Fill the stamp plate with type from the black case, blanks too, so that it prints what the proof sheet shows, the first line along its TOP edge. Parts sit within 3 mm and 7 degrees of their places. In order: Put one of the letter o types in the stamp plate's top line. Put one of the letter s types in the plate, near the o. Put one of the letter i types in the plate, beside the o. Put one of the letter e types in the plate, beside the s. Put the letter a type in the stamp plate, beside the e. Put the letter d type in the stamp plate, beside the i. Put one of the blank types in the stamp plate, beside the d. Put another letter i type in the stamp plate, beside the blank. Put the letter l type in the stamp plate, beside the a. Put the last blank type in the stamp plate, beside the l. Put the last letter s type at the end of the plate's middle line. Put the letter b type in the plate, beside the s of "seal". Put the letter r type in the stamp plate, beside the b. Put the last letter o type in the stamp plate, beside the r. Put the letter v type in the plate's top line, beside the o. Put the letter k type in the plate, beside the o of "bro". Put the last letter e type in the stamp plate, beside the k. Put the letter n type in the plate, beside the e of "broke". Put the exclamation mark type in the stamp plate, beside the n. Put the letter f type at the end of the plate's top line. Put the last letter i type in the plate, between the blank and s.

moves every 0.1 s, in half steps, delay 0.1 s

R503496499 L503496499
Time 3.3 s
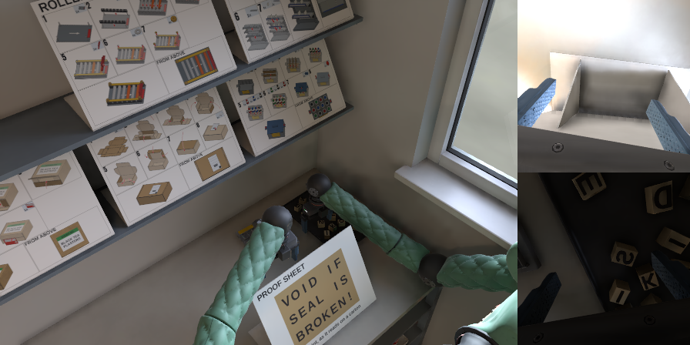C543 R540854556500600500584500554110e639843490 L501805471500600500584500554110e456763354

hold
R501490503502500501500
R497480508505500503500e493484514
R492466512508500505500e496478524
R490454515510500507500e499474531
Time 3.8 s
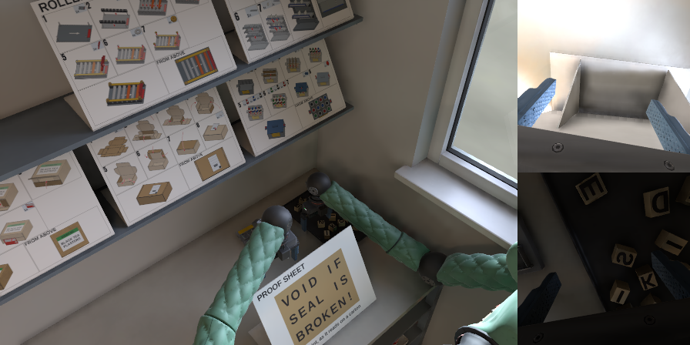C543 R539851558499600502584500554110e639842491 L501805471500600500584500554110e456763354

R487440520513500509500e499468538
R482430524517500511500e501462542
R479420522518498512500e503456547
R479412522520498513500e508452553
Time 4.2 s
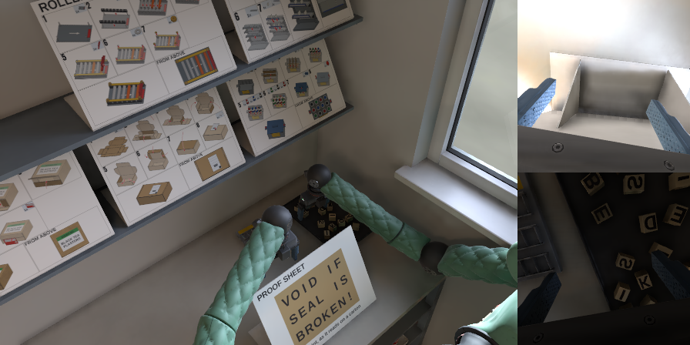C543 R535839562492599513584499554110e641837498 L501805471500600500584500554110e456763354

R479402522522498517500e510446557 L504498498
R476394518524498518500e514440559
R501502503499500502500
hold
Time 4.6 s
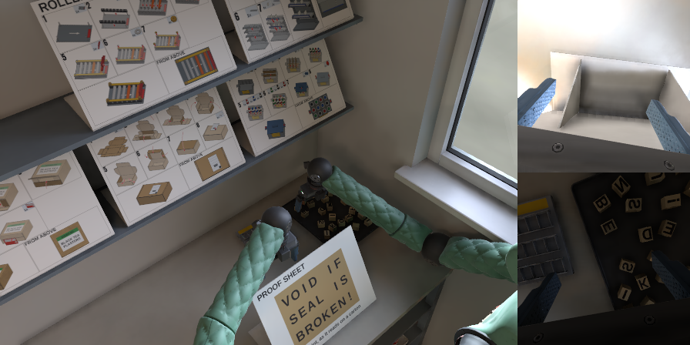C543 R533830563488597520584499554110e643832505 L501805470500600500584500554110e456763354

R501500498500500500500
hold
hold
R503496499 B500502500
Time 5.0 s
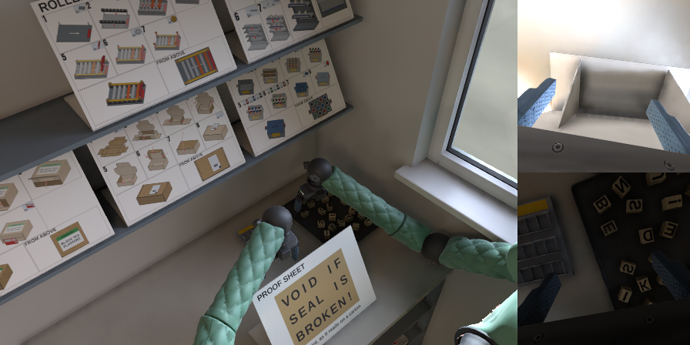C543 R532830564488597520584500554110e643832504 L501805471500600500584500554110e456763354

B499509500
B499520500
R497496493 B498529500
B498531500
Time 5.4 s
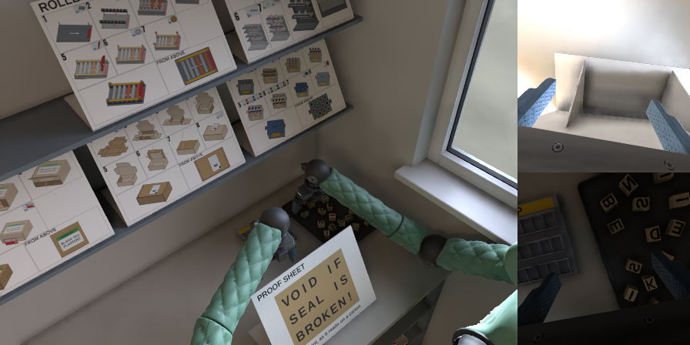C543 R529830561487597520584500554110e639832502 L497805468500600500584500554110e453763351

B498527500
B499517500
hold
hold
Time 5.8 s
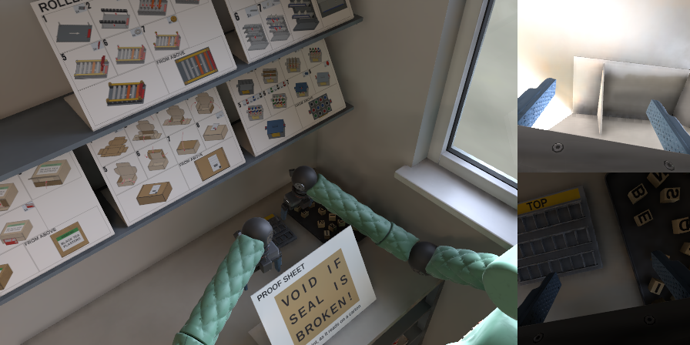C543 R519830554488597520584499554110e631832495 L487806461501600500584499554110e444763345

hold
hold
hold
L493500493
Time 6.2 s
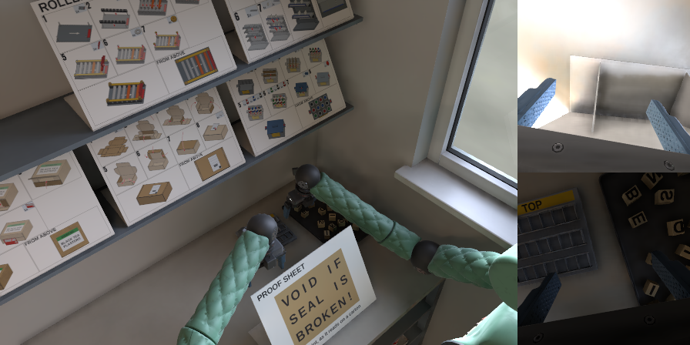C543 R521830556487597520584500554110e631832496 L490805463500600500584500554110e444763345

hold
hold
hold
hold
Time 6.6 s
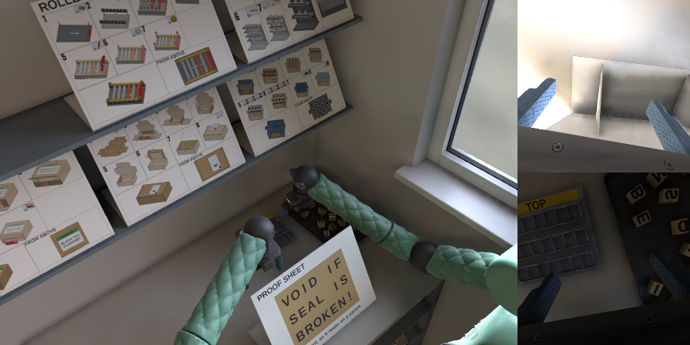C543 R520830555488597520584499554110e630832495 L488805462500600500584500554110e444763345

L503492499
L499484497
L499466497
L500444500
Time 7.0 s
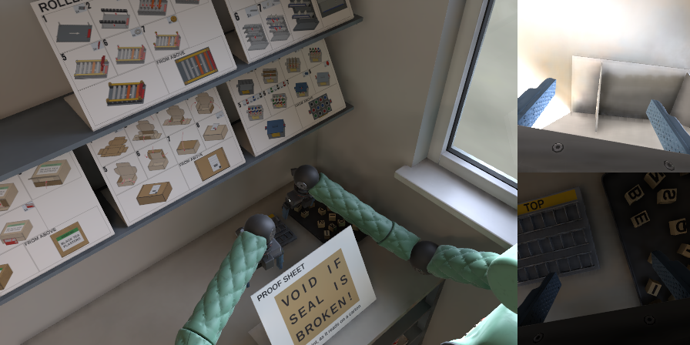C543 R520830555488597520584500554110e630832495 L488803462500600500584500554110e444762345

L502424504
L504416505
L503420502
L502434501
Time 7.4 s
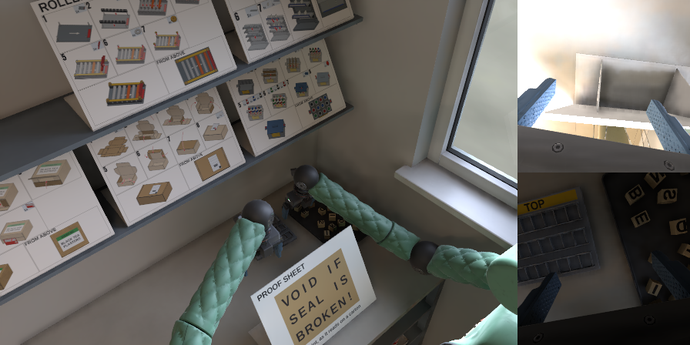C543 R520830555488597520584500554110e630832495 L488790463500600500584500554110e443758347

L502456501
L503476499e500488512
Le501494510
hold
